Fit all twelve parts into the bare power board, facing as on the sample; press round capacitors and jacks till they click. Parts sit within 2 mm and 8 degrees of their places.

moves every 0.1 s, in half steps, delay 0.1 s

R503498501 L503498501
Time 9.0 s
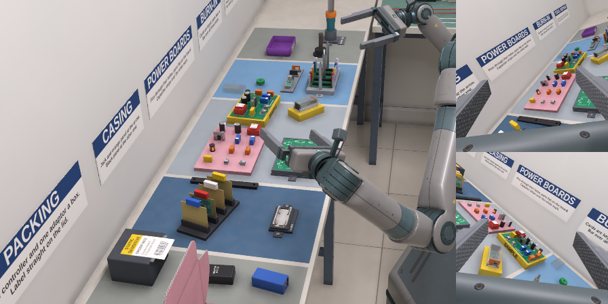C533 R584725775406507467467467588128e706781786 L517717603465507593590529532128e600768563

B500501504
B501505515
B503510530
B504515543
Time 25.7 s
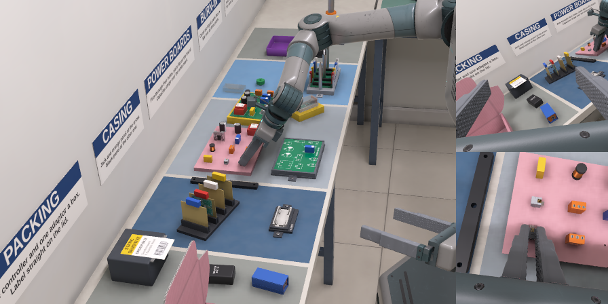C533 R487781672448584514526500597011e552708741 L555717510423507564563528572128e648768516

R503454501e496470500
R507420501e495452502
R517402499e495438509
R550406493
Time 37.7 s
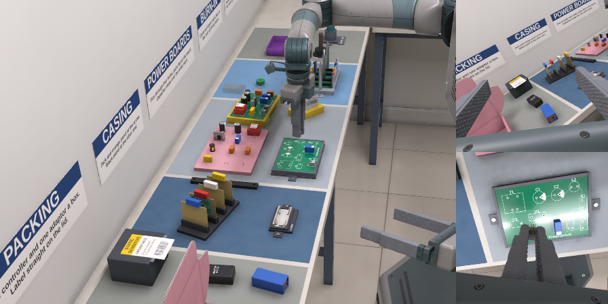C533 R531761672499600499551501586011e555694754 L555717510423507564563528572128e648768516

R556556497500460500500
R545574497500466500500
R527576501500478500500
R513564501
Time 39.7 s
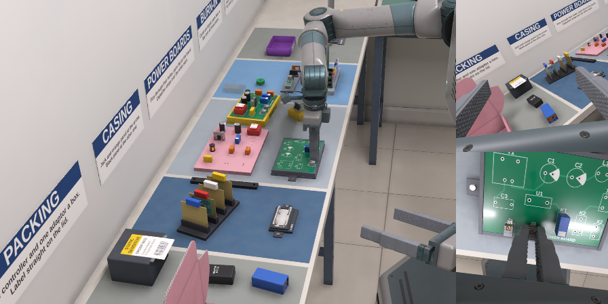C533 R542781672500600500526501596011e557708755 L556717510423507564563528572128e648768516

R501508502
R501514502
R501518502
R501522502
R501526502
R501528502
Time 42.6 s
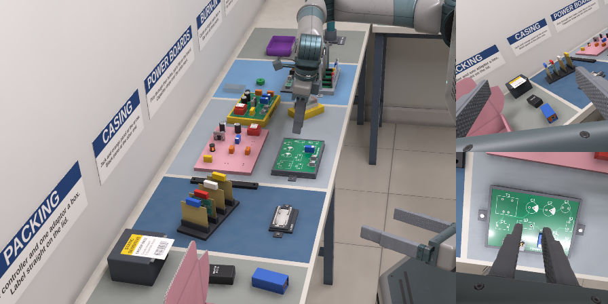C533 R527759680484599503526501597036e558692760 L556717510423507564563528572128e648768516

R385488571509500529507
R385496571509500529500
R386502573509500529500e514502522
R388512572509500529500e513508520
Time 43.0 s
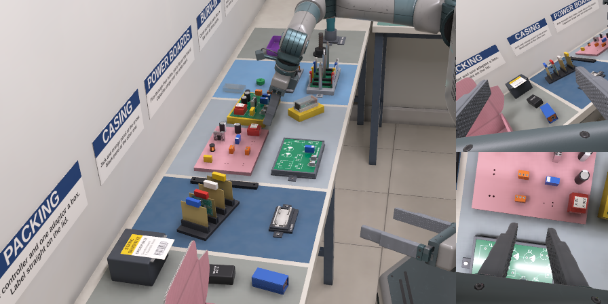C533 R506757692468594508526500596043e561691765 L555717510423507564563528572128e648768516

R389524571509500529500e509518516
R406548559508500527500e507536510 Le497502499
R426568546506500524500
R457570526
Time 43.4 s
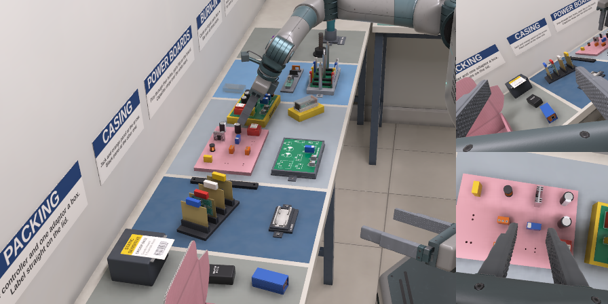C533 R487762704453588513527500596043e563694768 L555718510423507564563528572128e648769516

R482564514501498508500
R497540503
hold
hold
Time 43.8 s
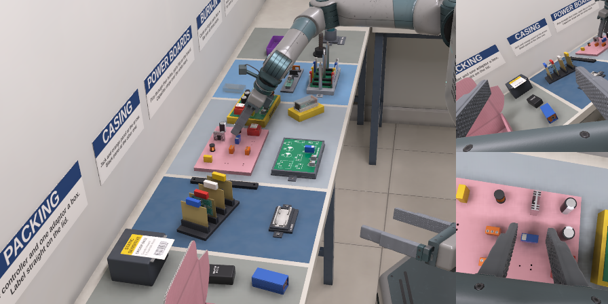C533 R483773707449585514526500597043e563701768 L555717510423507564563528572128e648769516

hold
R503516501500502500500
R503532501
R502544499
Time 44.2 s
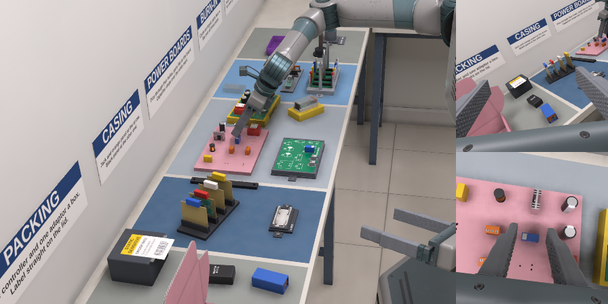C533 R483774707449585514527500596043e563702768 L556717510423507564563528572128e648769516

R502544499
R503530501
hold
hold
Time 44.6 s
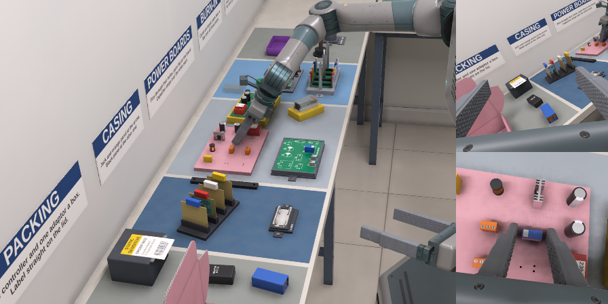C533 R483781706449585514527500596043e563706766 L555717510423507564563528572128e648769516

R503498501500500500460
R501498502500500500460
R501498502500500500472
hold
hold
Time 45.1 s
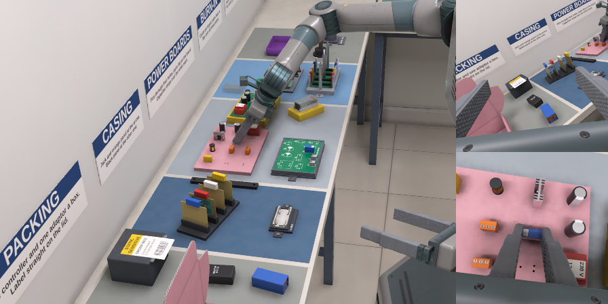C533 R483781707449585514527500596028e563707766 L555717510423507564563528572128e648769516

hold
R503478501e498484501
R503454501e496470502
R504424500498494501500e500454511
R510410498500486500500
R521418493500474500500
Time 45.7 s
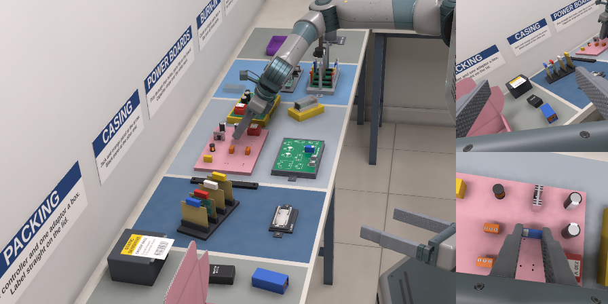C533 R483773706449585513525500597028e564699769 L555718510423507564563528572128e648769516

R531436491500466500500
R542456486500458500500
R552470483500456500500
R557478481500454500500
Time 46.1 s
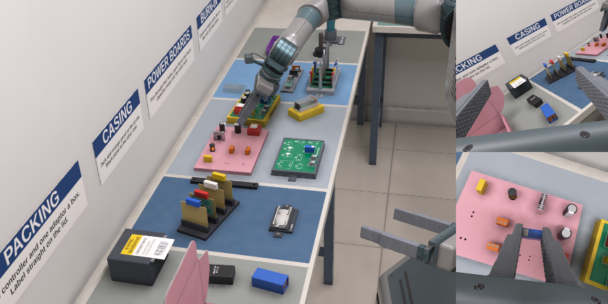C533 R488762704447585504507500600028e567695774 L556717510423507564563528572128e648769516

R562484481497454499500e537484543
R562488481497454499500
R564492480499456498500
R564492480500456500500
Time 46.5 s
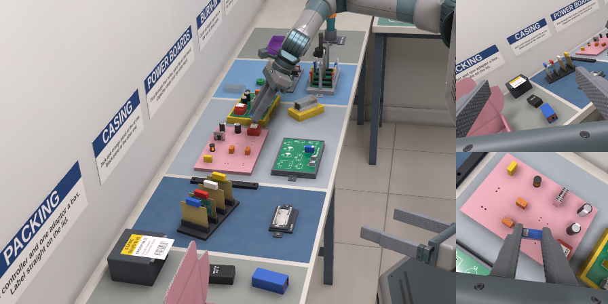C533 R498759701448585489478500598028e574692783 L556718510423507564563528572128e648769516

R565496480500454500500
R566498481499454498500
R567498483499454498500e533494529
R567500483499456498500e529490526
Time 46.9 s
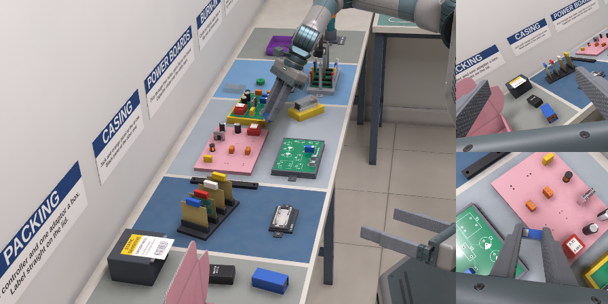C533 R510759697453585475452500588028e581692789 L556717510423507564563528572128e648769515

R566500481500456500500
R567504483500454500500
R566506481500454500500
R565510484499454498500
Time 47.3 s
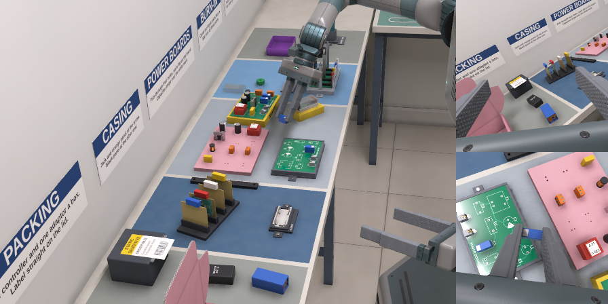C533 R521759694462585463429499571028e586691793 L556717510423507564563528572128e648769516

R565514484499454498500
R563520485497454499500
R562530486500456500500e510512509
R552548490500460500500e503518501
